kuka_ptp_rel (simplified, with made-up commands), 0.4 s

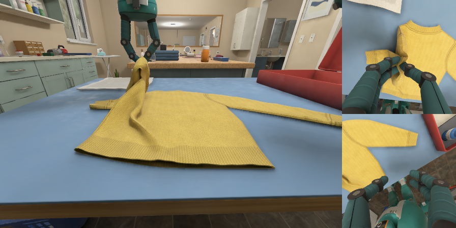R joints 125 91 -69 127 -63 98 6, 381 -241 198, 0 0 -100, -49 -87 0, 46, tips 0 -32 145, 12 31 146, -12 31 146. L joints 118 46 -73 77 -84 96 -25, 578 79 117, -1 1 -100, 12 -99 -1, 0, tips 0 9 145, 12 -5 147, -12 -5 147. Torso joints 375. Base. Head 0 24. Camera 186 0 131, 91 0 -41, 0 -100 0

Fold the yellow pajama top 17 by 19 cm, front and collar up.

R: GRIP(45.8)
L: PTP_REL {A1 0.17, A2 -0.67, A3 -0.05, A4 -0.53, A5 -0.03, A6 0.07, A7 -0.27}
